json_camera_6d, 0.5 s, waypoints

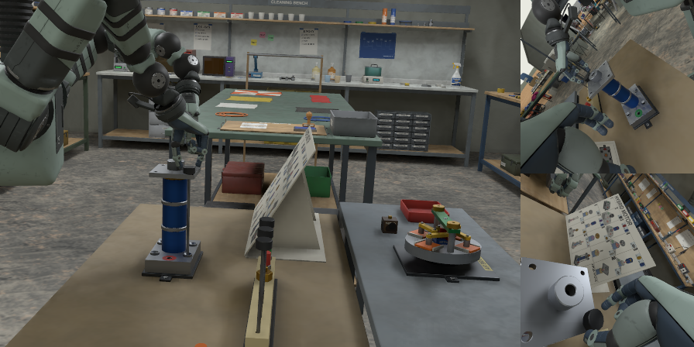R -150 -23 1305, -5 98 22, 81 -9 58, 19, tips 12 17 105, 13 62 105, 6 36 60, -8 35 53. L -192 -87 1557, -4 98 21, -21 -21 95, 52, tips 12 -7 105, 20 -71 105, 5 -71 105, -9 -34 55. Base. Camera 502, 4 -98 -21
{"right": {"position": [-0.150, -0.023, 1.305], "rotation": [-0.589, -0.204, 0.782, 0.807, -0.088, 0.584], "gripper": 0.019, "thumb": [0.012, 0.017, 0.105], "index": [0.013, 0.062, 0.105], "middle": [0.006, 0.036, 0.060], "ring": [-0.008, 0.035, 0.053]}, "left": {"position": [-0.192, -0.087, 1.557], "rotation": [-0.977, 0.003, -0.213, -0.209, -0.214, 0.954], "gripper": 0.052, "thumb": [0.012, -0.007, 0.105], "index": [0.020, -0.071, 0.105], "middle": [0.005, -0.071, 0.105], "ring": [-0.009, -0.034, 0.055]}, "base": [0.000, 0.000, 0.000]}

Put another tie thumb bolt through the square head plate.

{"right": {"position": [-0.104, -0.076, 1.257], "rotation": [-0.396, -0.216, 0.893, 0.917, -0.042, 0.397], "gripper": 0.018, "thumb": [0.012, 0.017, 0.104], "index": [0.013, 0.060, 0.105], "middle": [0.006, 0.036, 0.061], "ring": [-0.008, 0.034, 0.056]}, "left": {"position": [-0.192, -0.087, 1.557], "rotation": [-0.977, 0.003, -0.213, -0.208, -0.214, 0.954], "gripper": 0.052, "thumb": [0.013, -0.007, 0.105], "index": [0.020, -0.072, 0.105], "middle": [0.005, -0.072, 0.105], "ring": [-0.009, -0.034, 0.055]}, "base": [0.000, 0.000, 0.000]}
